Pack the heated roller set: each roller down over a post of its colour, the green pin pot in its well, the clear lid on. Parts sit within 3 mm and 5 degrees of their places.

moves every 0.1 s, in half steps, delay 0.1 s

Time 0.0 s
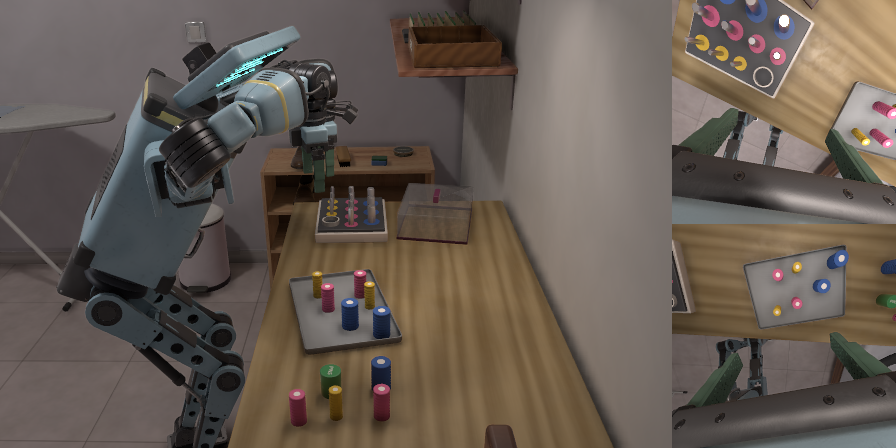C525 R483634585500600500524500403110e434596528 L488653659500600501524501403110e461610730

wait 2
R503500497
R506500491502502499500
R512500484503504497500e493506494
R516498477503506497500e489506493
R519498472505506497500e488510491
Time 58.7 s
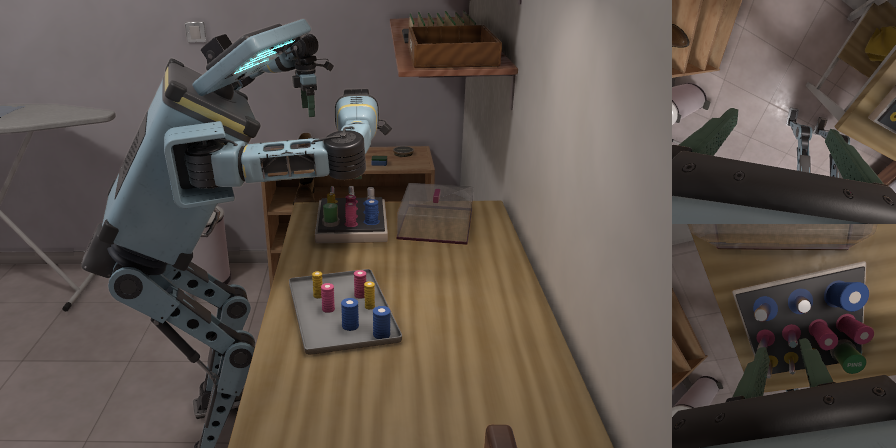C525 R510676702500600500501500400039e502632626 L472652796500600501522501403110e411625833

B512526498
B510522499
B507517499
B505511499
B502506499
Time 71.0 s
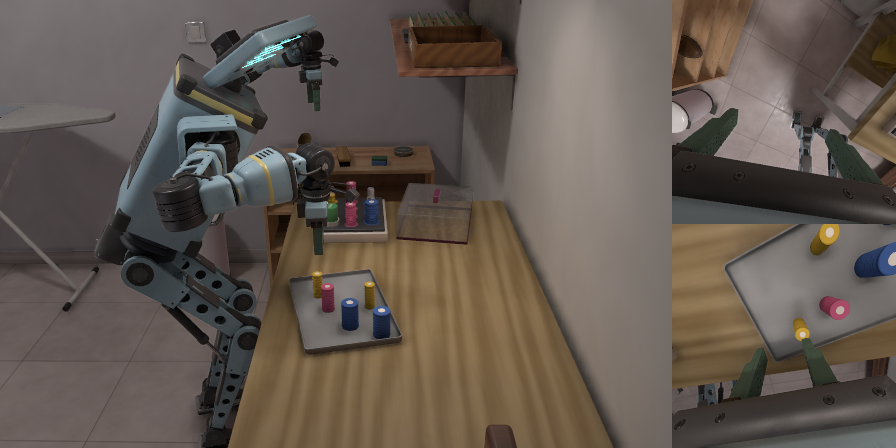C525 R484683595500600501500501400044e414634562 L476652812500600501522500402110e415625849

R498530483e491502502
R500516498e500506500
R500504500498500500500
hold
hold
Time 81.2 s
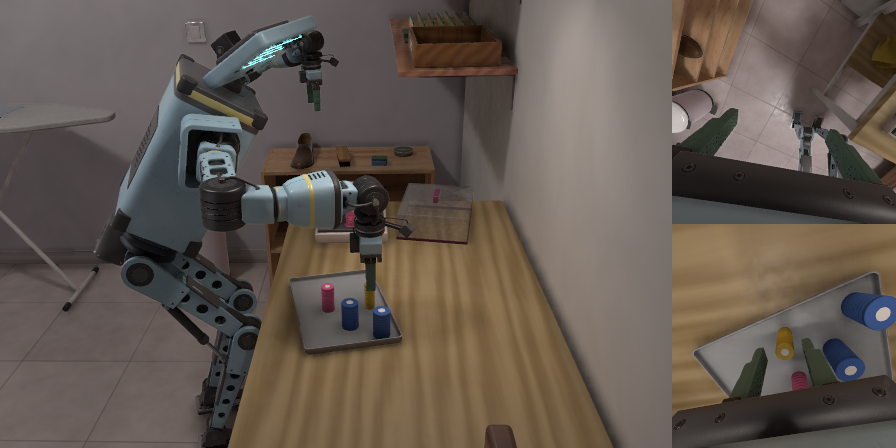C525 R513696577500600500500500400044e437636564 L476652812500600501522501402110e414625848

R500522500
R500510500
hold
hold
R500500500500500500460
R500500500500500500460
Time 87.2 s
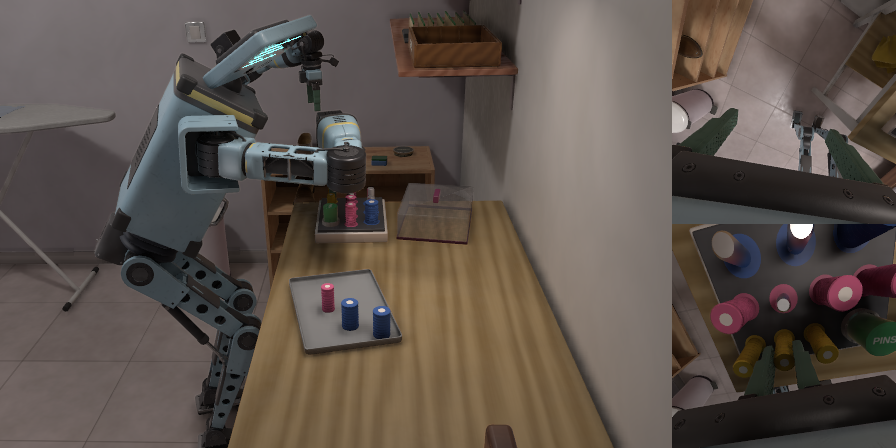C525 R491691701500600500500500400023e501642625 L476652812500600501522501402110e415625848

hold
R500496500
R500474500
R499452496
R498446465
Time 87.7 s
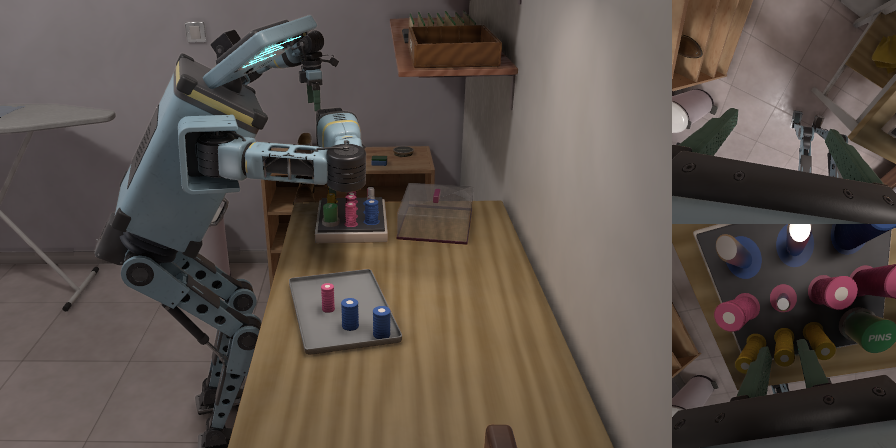C525 R491687701500600500500500400033e502641625 L476652812500600501522501402110e415625848

R498454430500500500517e477470431
R500472405
R498490395
R497500390
R497502390
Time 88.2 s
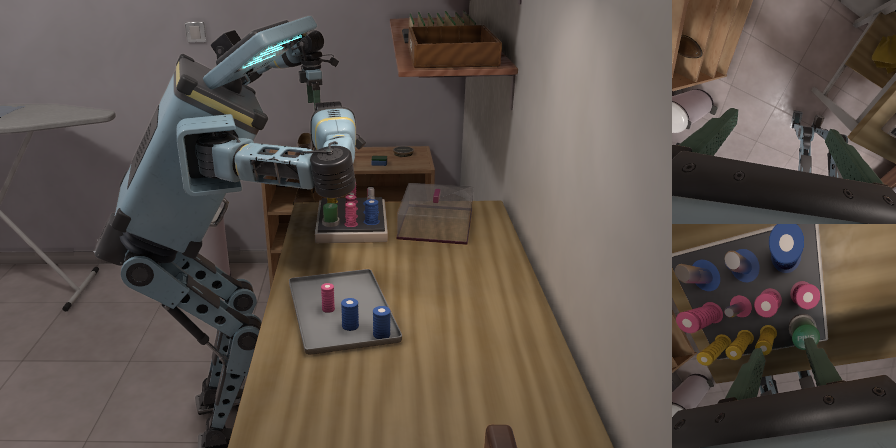C525 R491679679500600500500500400050e494636605 L476652812500600501522501402110e415625848

R497500390
R497500390
R497500390e399494416
R497500390
R497500390
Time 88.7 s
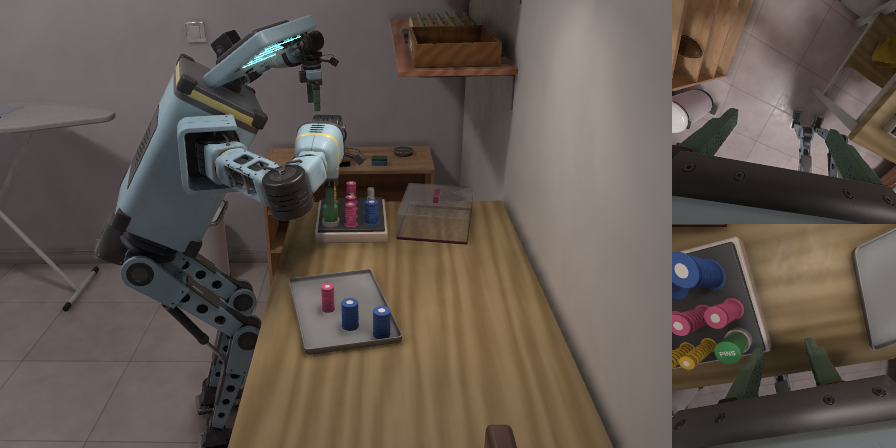C525 R490679649500600500500500400050e470636578 L476652812500600501522500402110e415625849

R497502390
R497500390
R497500390498500500500
R497500392e407502478
R499498393e416500488
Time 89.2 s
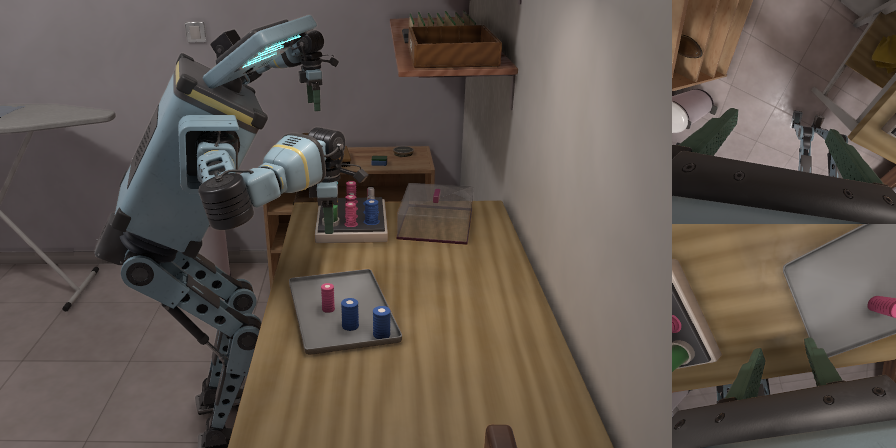C525 R490679618500600500500500400050e439635564 L476652812500600501522500402110e415625849

R499498391e422500492
R497502390
R497506392
R496512394
R498528407e465502502
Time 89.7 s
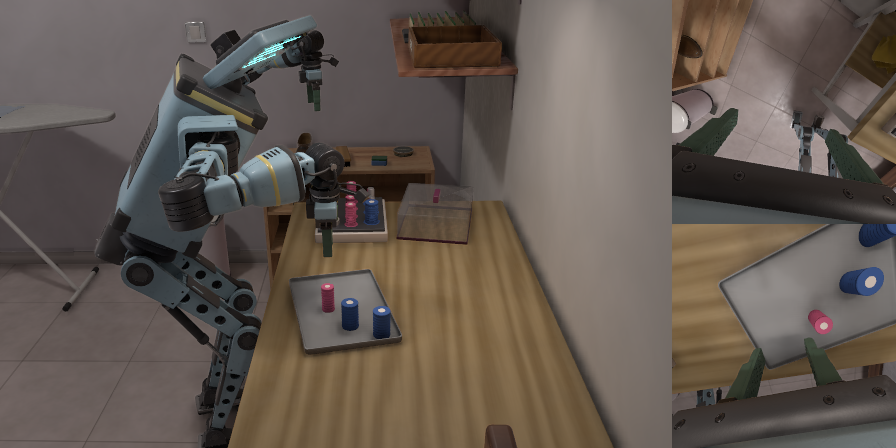C525 R489680589500600501500501400050e418634562 L476652812500600501522500402110e415625848

R499542426
R500540457
R500530484
R501516496
hold
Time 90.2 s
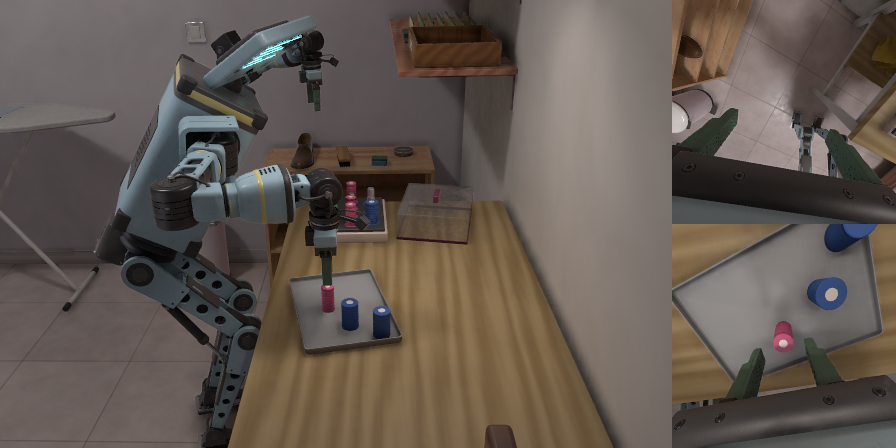C525 R489689575500600500500500400050e413634563 L476652812500600501522501402110e415625848

hold
R500500502
R500502502
R501514502
R501526502
R501538502
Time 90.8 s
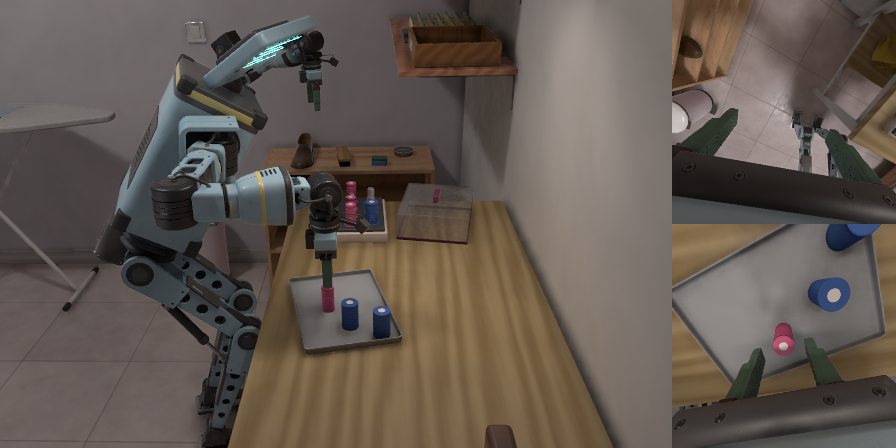C525 R489691575500600500500500400050e413634563 L476652812500600501522501402110e415625848

R500542500
R500534500
R500520500
R500510500e498508500
hold
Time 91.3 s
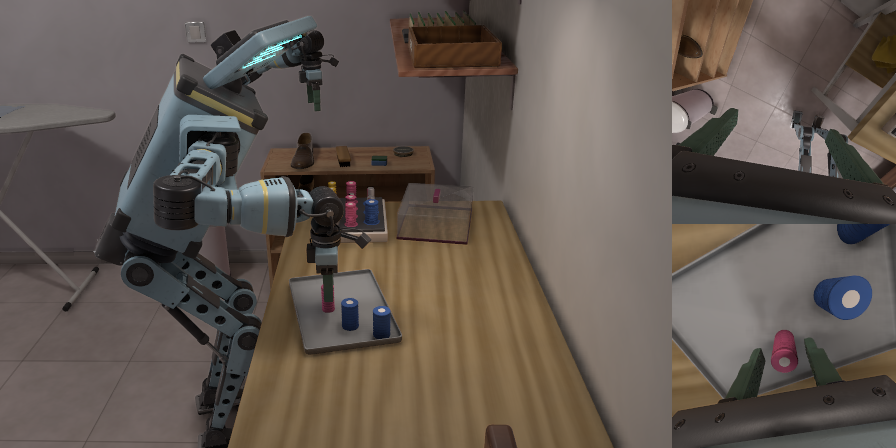C525 R489700575500600500500500400050e414634562 L476652812500600501522501402110e415625848

hold
R500500500500500500460
R500500500500500500460
R500500500500500500460
R500500500500500500465
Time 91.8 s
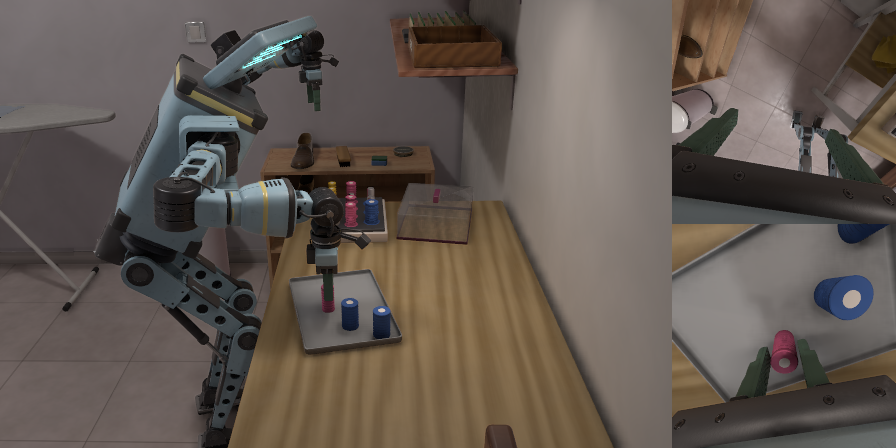C525 R489700575500600500500500400029e414635562 L476652812500600501522501402110e415625848

hold
hold
R500494500
R500472500
R500446502
R501420513
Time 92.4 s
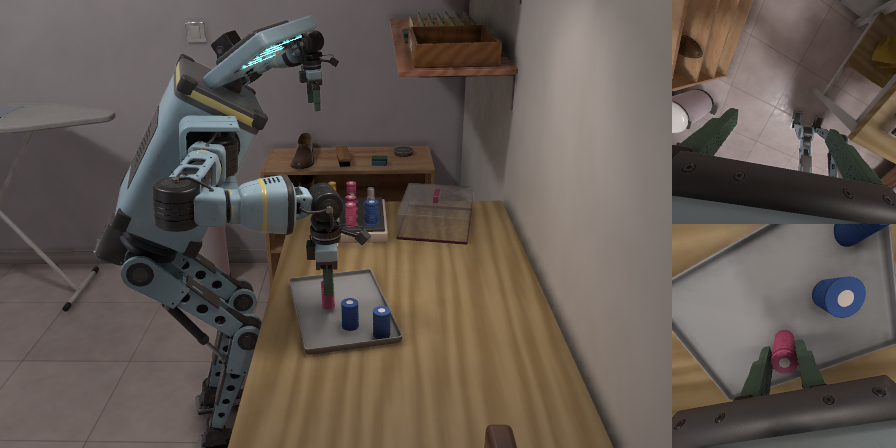C525 R489696575500600500500500400028e413635562 L476652812500600501522501402110e415625848

R504404528e513502499
R506412553e527504498
R511432577e544500498
R514454596e558504497
R516474605
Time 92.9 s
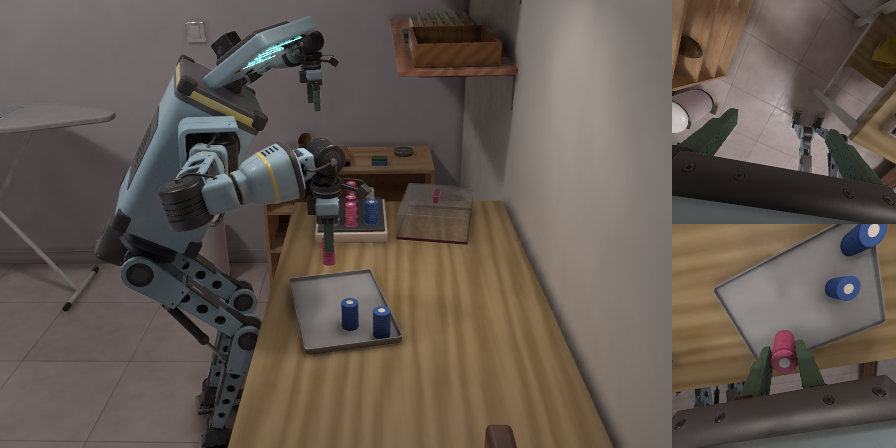C525 R491674589500600500500500400028e418634562 L476652812500600501522501402110e415626848

R515490608
R515498610
R515500610
R517502611
R517500611
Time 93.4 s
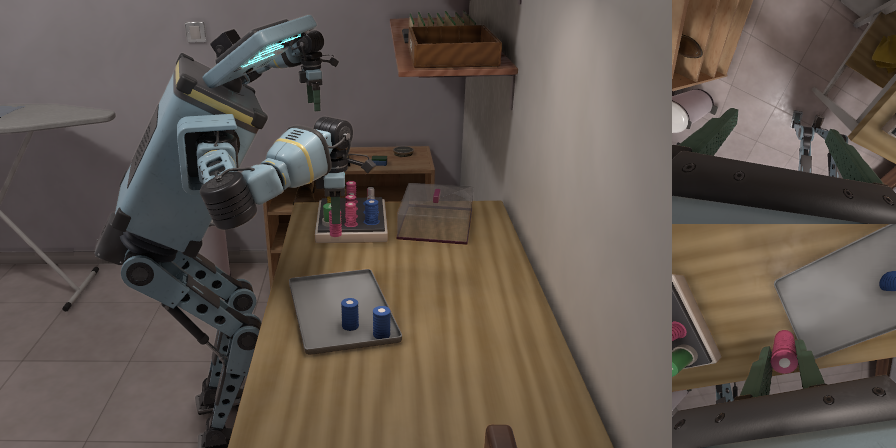C525 R495672619500600499500499400028e440634564 L476652812500600501522501402110e415625849

R515500608
R515500610
R515500610e603496561
R515500608
R515500608
